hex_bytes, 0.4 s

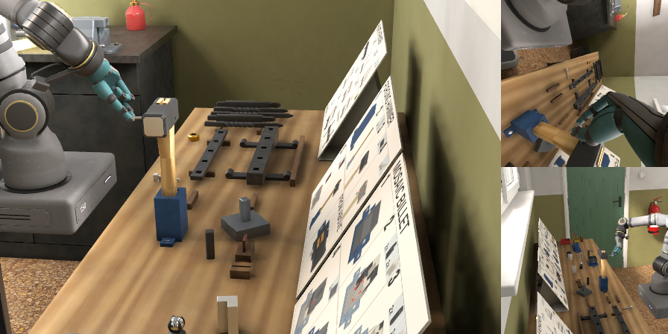R -224 376 1235, 54 82 -17, 14 11 98, 1, tips 15 29 105, 15 48 106, 5 38 53. Camera 1396, -1 36 93, 100 2 0

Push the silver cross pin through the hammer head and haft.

79880384B800800800FFF800800800800800800800800800
